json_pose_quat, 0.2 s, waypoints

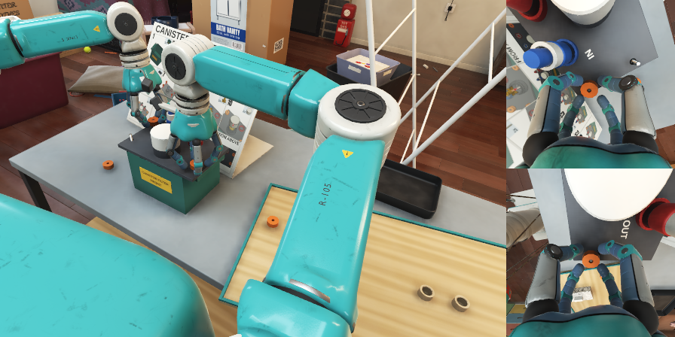R 454 -11 139, 1 1 -100, 57 -82 0, 33, tips 0 -23 123, 24 0 123, 0 24 123, -23 0 123. L 557 159 143, -4 -17 -99, -100 -2 4, 33, tips 0 23 123, 24 0 123, 0 -23 123, -24 0 123. Base. Camera -12 -280 566, 74 23 -63, 35 -94 6
{"right": {"position": [0.454, -0.011, 0.139], "rotation": [0.002, -0.953, -0.301, -0.004], "gripper": 0.033, "thumb": [0.000, -0.023, 0.123], "index": [0.024, 0.000, 0.123], "middle": [0.000, 0.024, 0.123], "ring": [-0.023, 0.000, 0.123]}, "left": {"position": [0.557, 0.159, 0.143], "rotation": [0.073, 0.713, -0.696, 0.046], "gripper": 0.033, "thumb": [0.000, 0.023, 0.123], "index": [0.024, 0.000, 0.123], "middle": [0.000, -0.023, 0.123], "ring": [-0.024, 0.000, 0.123]}, "base": [0.000, 0.000, 0.000]}

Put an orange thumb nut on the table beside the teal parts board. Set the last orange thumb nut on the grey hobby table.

{"right": {"position": [0.455, -0.011, 0.139], "rotation": [0.003, -0.936, -0.351, -0.003], "gripper": 0.023, "thumb": [0.000, -0.017, 0.123], "index": [0.019, 0.000, 0.123], "middle": [0.000, 0.019, 0.123], "ring": [-0.018, 0.000, 0.123]}, "left": {"position": [0.558, 0.158, 0.139], "rotation": [0.074, 0.746, -0.660, 0.043], "gripper": 0.024, "thumb": [0.000, 0.019, 0.123], "index": [0.020, 0.000, 0.123], "middle": [0.000, -0.018, 0.123], "ring": [-0.019, 0.000, 0.123]}}
